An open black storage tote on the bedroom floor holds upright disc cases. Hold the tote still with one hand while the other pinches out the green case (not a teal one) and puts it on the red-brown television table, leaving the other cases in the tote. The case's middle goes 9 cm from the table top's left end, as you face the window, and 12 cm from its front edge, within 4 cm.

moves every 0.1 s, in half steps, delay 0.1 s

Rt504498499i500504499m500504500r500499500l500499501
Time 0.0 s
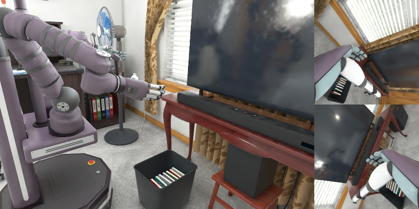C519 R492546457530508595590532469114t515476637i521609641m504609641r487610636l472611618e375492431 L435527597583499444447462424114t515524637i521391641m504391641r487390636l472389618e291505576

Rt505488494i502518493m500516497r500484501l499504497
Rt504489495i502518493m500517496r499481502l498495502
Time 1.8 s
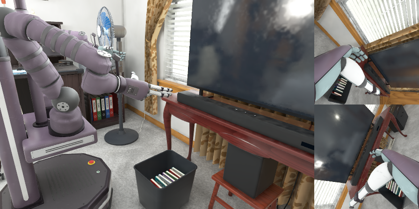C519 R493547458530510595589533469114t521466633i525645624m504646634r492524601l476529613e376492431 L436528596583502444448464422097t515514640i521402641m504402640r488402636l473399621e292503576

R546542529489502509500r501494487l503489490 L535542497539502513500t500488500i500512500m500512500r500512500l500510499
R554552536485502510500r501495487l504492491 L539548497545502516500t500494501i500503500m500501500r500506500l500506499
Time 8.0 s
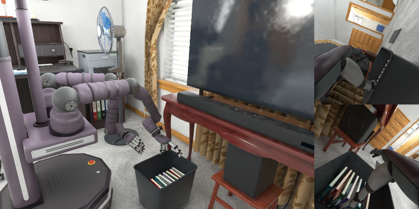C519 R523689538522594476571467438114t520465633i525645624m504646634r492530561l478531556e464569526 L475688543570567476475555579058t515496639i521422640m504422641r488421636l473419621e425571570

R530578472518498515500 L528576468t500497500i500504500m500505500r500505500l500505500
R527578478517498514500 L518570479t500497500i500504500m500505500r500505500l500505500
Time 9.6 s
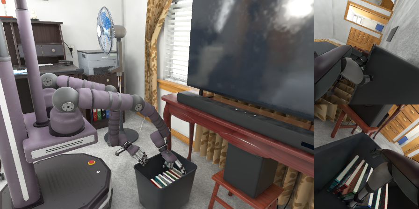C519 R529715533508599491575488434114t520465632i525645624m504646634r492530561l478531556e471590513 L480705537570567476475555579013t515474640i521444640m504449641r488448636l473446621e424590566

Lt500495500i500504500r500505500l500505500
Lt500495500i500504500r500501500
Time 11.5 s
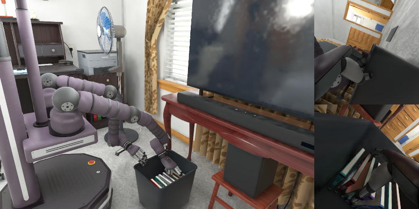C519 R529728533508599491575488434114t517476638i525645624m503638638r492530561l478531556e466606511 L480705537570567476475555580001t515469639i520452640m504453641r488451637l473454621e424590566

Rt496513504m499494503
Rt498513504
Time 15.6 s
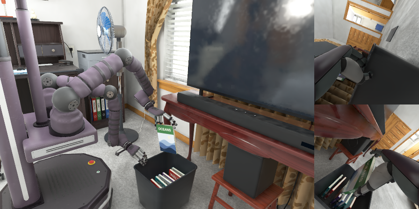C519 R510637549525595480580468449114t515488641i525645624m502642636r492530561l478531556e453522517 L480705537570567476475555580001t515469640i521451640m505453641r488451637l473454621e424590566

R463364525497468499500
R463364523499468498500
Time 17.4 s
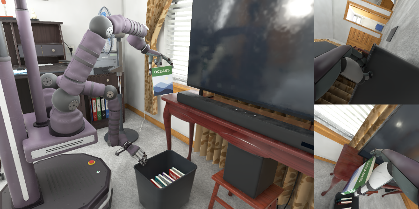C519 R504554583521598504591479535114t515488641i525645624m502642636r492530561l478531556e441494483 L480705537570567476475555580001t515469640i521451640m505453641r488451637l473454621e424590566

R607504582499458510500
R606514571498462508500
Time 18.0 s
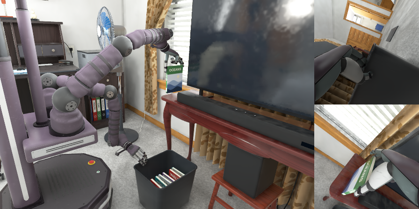C519 R527556601511599506577488562114t515488641i525645624m502642636r492530561l478531556e459515500 L480705537570567476475555580001t515469640i521451640m505453641r488451637l473454621e424590566

R520524512
hold
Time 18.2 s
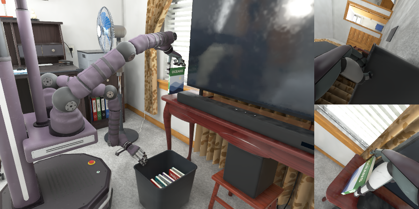C519 R531559603510599507575488565114t515488641i525645624m502642636r492530561l478531556e462520503 L480705537570567476475555580001t515469640i521451640m505453641r488451637l473454621e424590566

hold
hold
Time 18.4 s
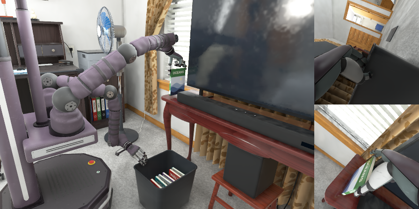C519 R532560604509599507574488566114t515488641i525645624m502642636r492530561l478531556e463522503 L480705537570567476475555580001t515469640i521451640m504453641r487451636l473454621e424590566

hold
hold
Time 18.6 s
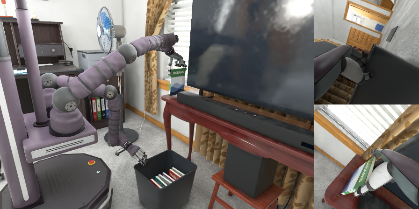C519 R532561604509599507574488566114t515488641i525645624m502642636r492530561l478531556e463522503 L480705537570567476475555580001t515469640i521451640m504453641r487451636l473454621e424590566

hold
hold
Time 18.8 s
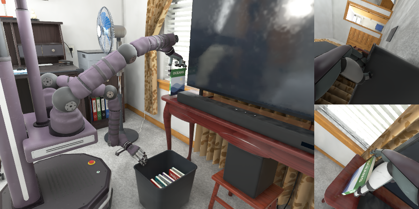C519 R532561604509599507574488566114t515488641i525645624m502642636r492530561l478531556e463522503 L480705537570567476475555580001t515469640i521451640m504453641r487451636l473454621e424590566

R496498500
hold
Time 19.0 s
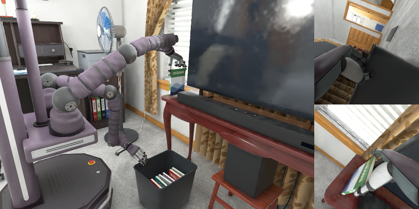C519 R532561604509599507574488566114t515488641i525645624m502642636r492530561l478531556e463522503 L480705537570567476475555580001t515469640i521451640m504453641r487451636l473454621e424590566

hold
hold
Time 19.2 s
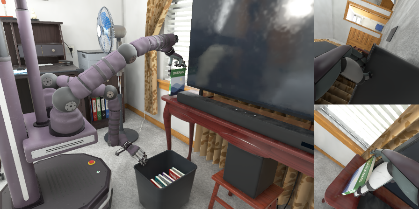C519 R532561604509599507574488566114t515488641i525645624m502642636r492530561l478531556e463522503 L480705537570567476475555580001t515469640i521451640m504453641r487451636l473454621e424590566

hold
R497500499
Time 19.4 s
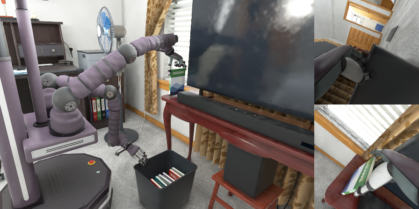C519 R532561604509599507574488566114t515488641i525645624m502642636r492530561l478531556e463522503 L480705537570567476475555580001t515469640i521451640m504453641r487451636l473454621e424590566

R497506499
R497510499
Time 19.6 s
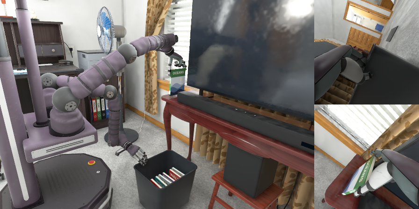C519 R532561604509599507574488566114t515488641i525645624m502642636r492530561l478531556e463522503 L480705537570567476475555580001t515469640i521451640m504453641r487451636l473454621e424590566

R499510498
R499508498
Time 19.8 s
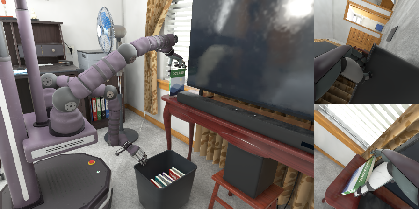C519 R532562604509599507574488566114t515488641i525645624m502642636r492530561l478531556e463522503 L480705537570567476475555580001t515469640i521451640m504453641r487451636l473454621e424590566

R499506498
R497504499
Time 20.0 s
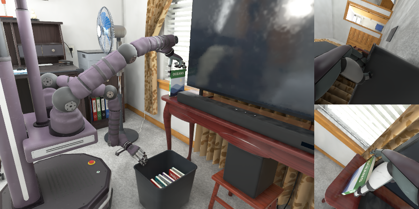C519 R532563604509599507574488566114t515488641i525645624m502642636r492530561l478531556e463522503 L480705537570567476475555580001t515469640i521451640m504453641r487451636l473454621e424590566

R497504499
hold
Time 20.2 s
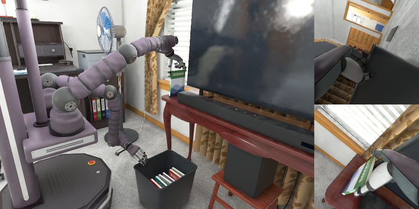C519 R532564604509599507574488566114t515488641i525645624m502642636r492530561l478531556e463522503 L480705537570567476475555580001t515469640i521451640m504453641r487451636l473454621e424590566

R497502499
hold
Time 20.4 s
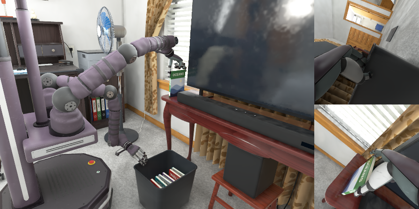C519 R532564604509599507575488566114t515489641i525645624m502642636r492530561l478531556e463522502 L480705537570567476475555580001t515469640i521451640m504453641r487451636l473454621e424590566

R497502499
hold
R497498499 L500498500500500500500
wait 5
Rt497492498m500505497
Rt496489496
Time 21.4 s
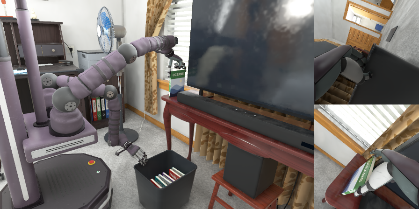C519 R532564604509599507574488566114t515489641i525645624m502642636r492530561l478531556e463522502 L480705537570567476475555580001t515468640i521451640m504453641r487451636l473454621e424590566

Rt495488496m500506497 Lm500505498
Rt498492497
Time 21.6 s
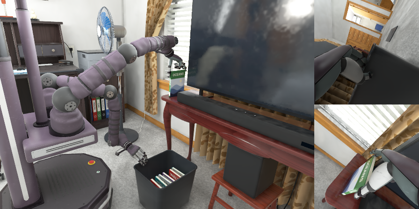C519 R532564604509599507574488566114t512482639i525645624m502646634r492530561l478531556e463522502 L480705537570567476475555580001t515468640i521451640m504453641r487451636l473454621e424590566

Rt500493497m501501500
Rt500492496m502501500
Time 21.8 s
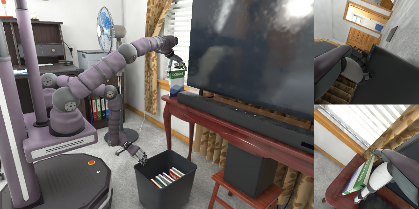C519 R532564604509599507574488566114t510475637i525645624m502648632r492530561l478531556e463522502 L480705537570567476475555580001t515468640i521451640m504453641r487451636l473454621e424590566

Rt500493497
Rm501502500
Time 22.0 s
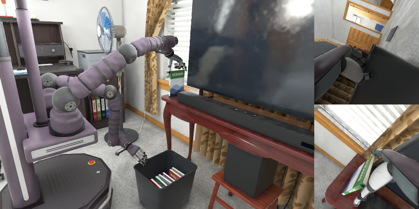C519 R532564604509599507574488566114t510469634i525645624m503649632r492530561l478531556e463522502 L480705537570567476475555580001t515468640i521451640m504453641r487451636l473454621e424590566

Rt500498499m500501500
hold
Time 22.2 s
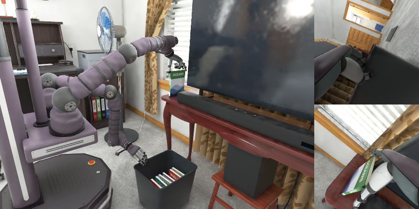C519 R532564604509599507574488566114t511470634i525645624m504651632r492530561l478531556e463522502 L480705537570567476475555580001t515468640i521451640m504453641r487451636l473454621e424590566

hold
R500480500 Lt500495499i500501500m500502499r500501499
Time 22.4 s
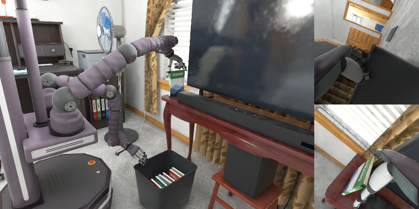C519 R532564604509599507574488566114t510467633i525645624m504650632r492530561l478531556e463522502 L480705537570567476475555580001t515468640i521451640m504453641r487451636l473454621e424590566

R500458500 Lt501500500i500501500m500501500r500501500
R498428501 Lt500502500i500498500m500498500r500498500l500498500
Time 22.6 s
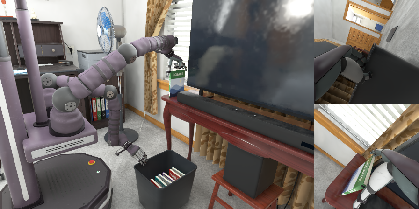C519 R532563604509599507574488566114t510466633i525645624m504650632r492530561l478531556e463522502 L480705537570567476475555580002t515469640i521451640m504453641r487450636l473454621e424590566

R494414497501500497500 Lt500504500i500496500m500496500r500496500l500495500
R480426484503500494500 L497490502t500510500i500489500m500489500r499486501l500483500
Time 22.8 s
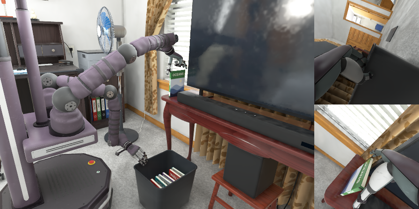C519 R532557604510599507575488566114t510466633i525645624m504650632r492530561l478531556e462522505 L480705537570567476475555580005t515471640i521450640m504452641r487449636l473453621e424590566

R465452469508500489500e493444433 L495480503t500523499i500479500m500482499r500480500l500478500
R453474457510500485500e493432401 L494472506t500523499i500476500m500478499r501478499l500475501
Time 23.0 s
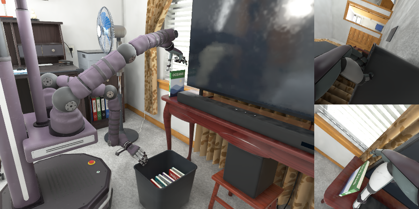C519 R531551603511599508574486566114t510466633i525645624m504650632r492530561l478531556e461518501 L480704537570567476475555580019t515477640i521442641m504444641r486440637l473442621e424589566

R441484448514500483500e487430386 L493462508t500514499i500483500m500483499r501485499
R424486437515498478500e465418375 L488440516m500488500r500491499l500488499
